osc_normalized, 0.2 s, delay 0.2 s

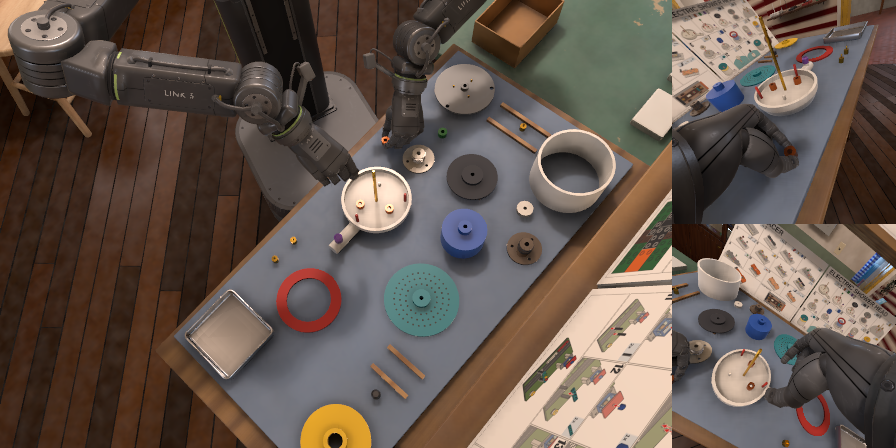R 544 -80 1039, -6 16 -98, 94 34 0, 26, tips 13 13 104, 13 65 105, 5 37 62, -8 34 55, -18 33 50. L 460 49 879, -11 -35 -93, -96 29 0, 5, tips 12 -24 104, 13 -47 106, 5 -37 58, -8 -34 52, -17 -33 47. Base. Camera 983 -206 1904, -37 8 -92, 45 89 -11

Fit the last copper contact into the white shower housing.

[0.000, 0.000, 0.000, 0.000, 0.000, 0.000, 0.37, 0.000, 0.000, 0.000, 0.000, 0.000, 0.000, 0.000, 0.000, 0.000, 0.000, 0.000, 0.000, 0.000, 0.000, 0.000, 0.142, -0.102, 0.084, 0.000, 0.000, 0.000, 1.00, 0.000, 0.000, 0.000, 0.000, 0.000, 0.000, 0.000, 0.000, 0.000, 0.000, -0.006, 0.000, -0.002, -0.006, -0.001, 0.000, 0.000, 0.000]
